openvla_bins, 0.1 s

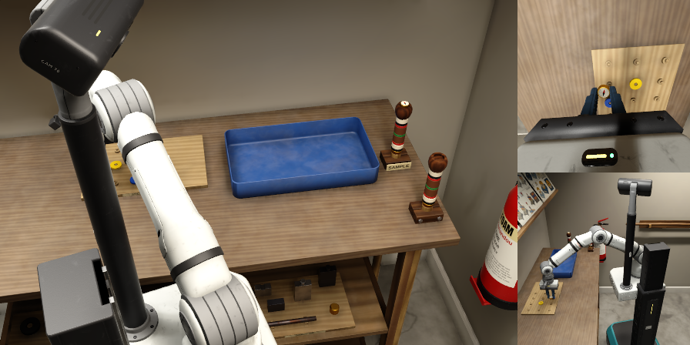R -409 -21 1571, 1 73 68, -16 -67 73, 22. Base. Camera 1138, -2 -74 -68

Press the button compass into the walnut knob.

141 121 120 128 132 132 0 128 128 128
